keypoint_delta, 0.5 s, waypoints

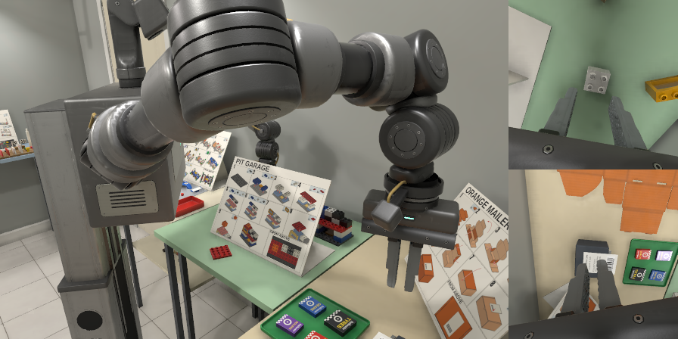R 195 315 417, 0 100 0, -89 0 46, 12. L 38 591 1335, 0 100 0, 53 0 85, 41. Base. Camera 652, -1 33 94, 100 4 0

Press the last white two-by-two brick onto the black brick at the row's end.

R501501500 L491512508501501500502501499 B500500500
